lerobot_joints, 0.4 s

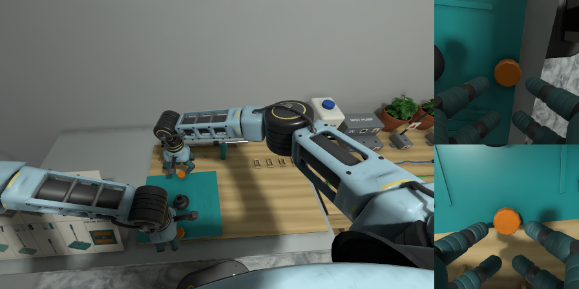R joints 76 5 -99 66 -100 74 169, 497 19 101, 1 0 -100, 27 96 1, 33, tips 18 -25 131, 19 25 131, -19 13 128, -19 -13 127. L joints 91 28 -124 128 -112 64 -80, 281 82 103, 0 1 -100, -100 8 0, 33, tips 19 25 130, 19 -24 131, -19 -13 127, -19 13 127. Torso joints 794. Base. Camera 127 -19 686, 59 -16 -79, -26 -97 0
{"right_j1.pos": 75.5, "right_j2.pos": 4.7, "right_j3.pos": -99.5, "right_j4.pos": 65.8, "right_j5.pos": -99.9, "right_j6.pos": 74.1, "right_j7.pos": 169.3, "right_grip.pos": 30, "right_thumb_x.pos": 17.8, "right_thumb_y.pos": -24.8, "right_thumb_z.pos": 131.0, "right_index_x.pos": 18.6, "right_index_y.pos": 24.9, "right_index_z.pos": 131.2, "right_middle_x.pos": -18.6, "right_middle_y.pos": 13.0, "right_middle_z.pos": 127.6, "right_ring_x.pos": -18.6, "right_ring_y.pos": -12.8, "right_ring_z.pos": 127.5, "left_j1.pos": 90.7, "left_j2.pos": 28.1, "left_j3.pos": -124.3, "left_j4.pos": 128.2, "left_j5.pos": -112.0, "left_j6.pos": 64.0, "left_j7.pos": -79.6, "left_grip.pos": 30, "left_thumb_x.pos": 18.8, "left_thumb_y.pos": 25.2, "left_thumb_z.pos": 130.4, "left_index_x.pos": 18.6, "left_index_y.pos": -24.4, "left_index_z.pos": 130.6, "left_middle_x.pos": -18.6, "left_middle_y.pos": -13.1, "left_middle_z.pos": 127.4, "left_ring_x.pos": -18.6, "left_ring_y.pos": 13.4, "left_ring_z.pos": 127.3, "t1.pos": 793.6, "forward.pos": 0.0, "left.pos": 0.0, "turn_left.pos": 0.0}

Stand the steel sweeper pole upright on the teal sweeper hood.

{"right_j1.pos": 81.1, "right_j2.pos": 8.9, "right_j3.pos": -105.8, "right_j4.pos": 72.4, "right_j5.pos": -109.5, "right_j6.pos": 68.5, "right_j7.pos": 137.5, "right_grip.pos": 35, "right_thumb_x.pos": 18.8, "right_thumb_y.pos": -27.8, "right_thumb_z.pos": 131.0, "right_index_x.pos": 18.6, "right_index_y.pos": 27.5, "right_index_z.pos": 131.1, "right_middle_x.pos": -18.6, "right_middle_y.pos": 27.2, "right_middle_z.pos": 131.1, "right_ring_x.pos": -18.6, "right_ring_y.pos": -27.1, "right_ring_z.pos": 130.9, "left_j1.pos": 103.8, "left_j2.pos": 43.5, "left_j3.pos": -120.0, "left_j4.pos": 136.1, "left_j5.pos": -97.8, "left_j6.pos": 69.2, "left_j7.pos": -93.2, "left_grip.pos": 36, "left_thumb_x.pos": 18.9, "left_thumb_y.pos": 28.1, "left_thumb_z.pos": 130.6, "left_index_x.pos": 18.6, "left_index_y.pos": -27.8, "left_index_z.pos": 130.8, "left_middle_x.pos": -18.6, "left_middle_y.pos": -27.3, "left_middle_z.pos": 130.9, "left_ring_x.pos": -18.6, "left_ring_y.pos": 26.4, "left_ring_z.pos": 130.3, "t1.pos": 793.6, "forward.pos": 0.0, "left.pos": 0.1, "turn_left.pos": 0.0}
